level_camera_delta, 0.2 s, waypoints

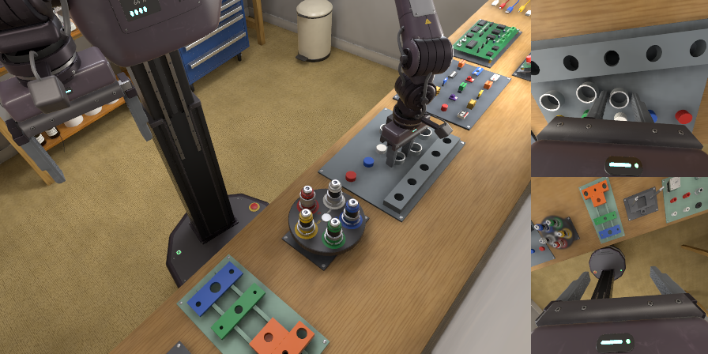R -249 323 337, 0 100 0, -83 0 -55, 110. L 266 711 641, 0 100 0, -82 0 -58, 44. Base. Camera 1581, -8 76 64, 99 10 0

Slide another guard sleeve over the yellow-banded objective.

R499500500 L500500500500500500460 B500500500
